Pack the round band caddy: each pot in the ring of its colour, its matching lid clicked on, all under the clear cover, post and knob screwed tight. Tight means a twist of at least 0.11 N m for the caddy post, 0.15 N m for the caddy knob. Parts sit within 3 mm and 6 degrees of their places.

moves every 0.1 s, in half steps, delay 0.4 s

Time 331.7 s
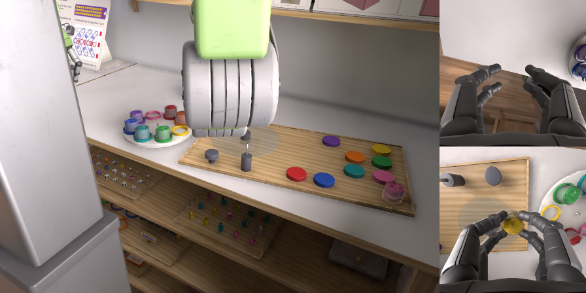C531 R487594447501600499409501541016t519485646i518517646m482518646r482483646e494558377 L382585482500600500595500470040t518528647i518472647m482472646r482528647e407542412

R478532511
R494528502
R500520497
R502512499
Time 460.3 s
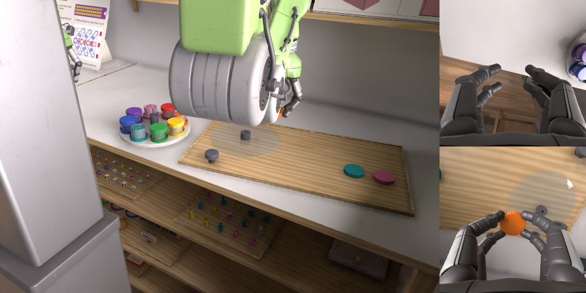C531 R531591446501600500402501518025t520480645i518521645m482521645r482479645e509552376 L382585482500600500595500470040t518528647i518472647m482472646r482528647e407542412

R401498538501480502500
R401500538501478502500
R402500536501478502500i501473488m501473488r501527488
R404500535501480502500
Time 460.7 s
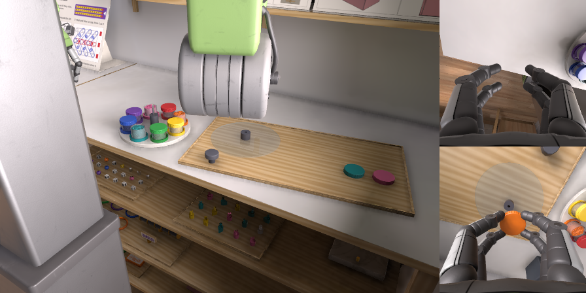C531 R509591455501600500400501501025t519480645i518521645m482521646r482479645e502551382 L382585482500600500595500470040t518528647i518472647m482472646r482528647e407542412

R408504534501480502500e462474536 Le498502501
R419512532501480502500i501472488m501472488r501527488
R435522524502480503500i501472488m501472488r501528488
R455528517502480503500i501472488m501472488r501528488
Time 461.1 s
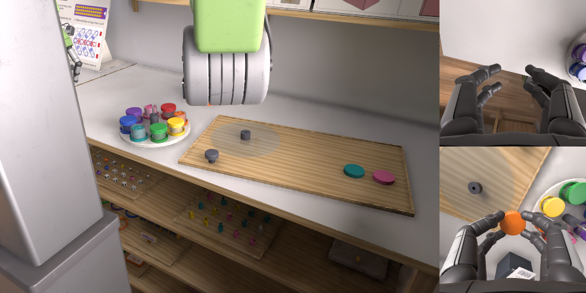C531 R487592464501600499401501485025t519480645i518521645m482521646r482479645e493548391 L382585482500600500595500470040t518528647i518472647m482472646r482528647e407542412

R478530507i501472488m501472488r501528488
R497528500503496500500i501472488m501472488r501527488
R503522498i501473488m501473488r501527488
R503514498t499518492i501473488m501473488r501527488
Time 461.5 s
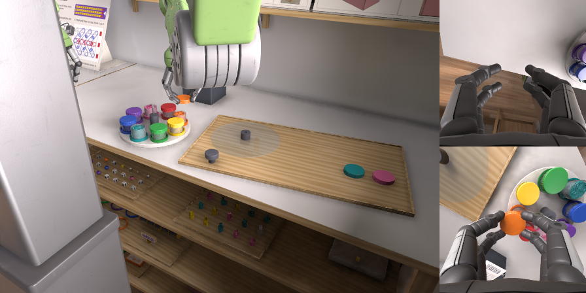C531 R470596471500600499405500470025t519480645i518521645m482521646r482479645e486544397 L382585482500600500595500470040t518528647i518472647m482472646r482528647e407543412

Ri501473488m501473488r501527488
Ri501472488m501472488r501528488
Rt498519492i501472488m501472487r501528487
Ri501472488m501472487r501528487
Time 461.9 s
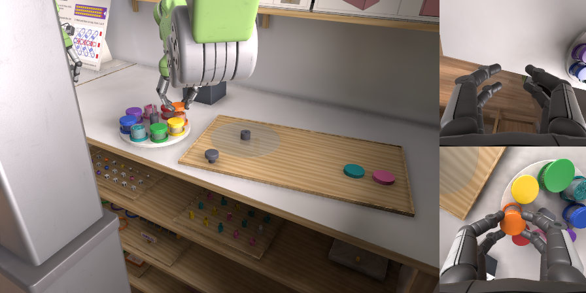C531 R468601471500600500406500466025t519480645i518521645m482521646r482479645e486546397 L383585482500600500595500470040t518528647i518472647m482472646r482528647e407543412

Ri502472488m502472487r502528487
Ri502472488m502472487r502528488
Ri502472488m502472487r502528488
R502498496i502472488m502472488r502528488
Ri502472488m502472487r502528487
Ri502472488m502472487r502528487
Ri502472488m502472488r502528488
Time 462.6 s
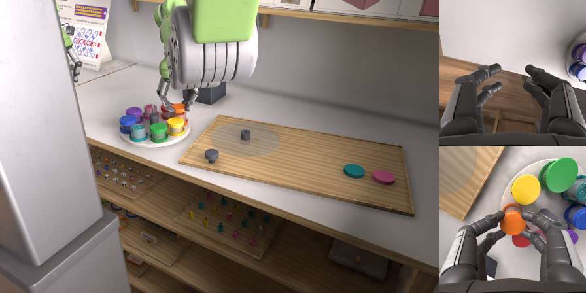C531 R468602471500600500406500466025t519480645i518521645m482521646r482479645e486546396 L382585482500600500595500470040t518528647i518472647m482472646r482528647e407543412

Ri502472488m502472487r502528488
R500502497i502472488m502472487r502528488e498512504
R500508497i502472488m502472487r502528487e498514504
R500514497i502472488m502472488r502528488e500508503
R500514497i502472488m502472488r502528488
R502514496i502472488m502472487r502528488
Ri502472488m502472487r502528488
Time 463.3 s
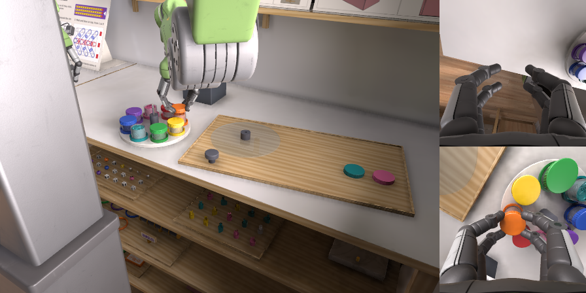C531 R469603471500600500406500466025t519480645i518521645m482521645r482479645e486548396 L382585482500600500595500470040t518528647i518472647m482472646r482528647e407543412

Ri502472488m502472487r502528487
Ri502472488m502472487r502528487
Ri502472488m502472487r502528488
Rt499525488i502464481m502464481r502536481
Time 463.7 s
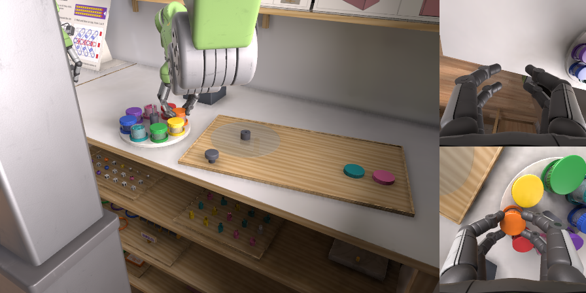C531 R469606471500600500406500466025t519480645i518521645m482521645r482479645e486549396 L382585482500600500595500470040t518528647i518472647m482472646r482528647e407543412

R500500497t499526487i502462480m502463480r502537480
R500502497i502462480m502462479r502538479
R500506497t498526487i502462480m502462479r502538479
R500510497i502462480m502462479r502538479
R502516496i502462480m502462480r502537480
R502518496i502462480m502462479r502537480
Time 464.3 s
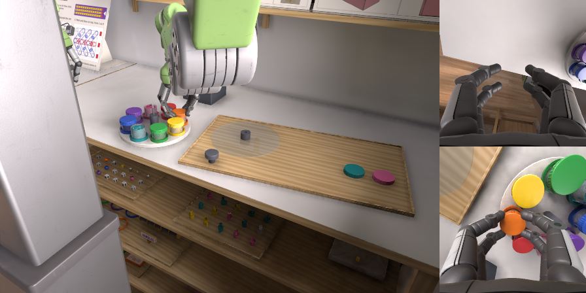C531 R469606471500600500406500466025t520480645i518521645m482521645r482479645e486549396 L382585482500600500595500470040t518528647i518472647m482472646r482528647e407543412

Ri502462480m502462479r502537480
Ri502462480m502463480r502537481
Ri502462480m502463480r502537481
Ri502462480m502463480r502537481
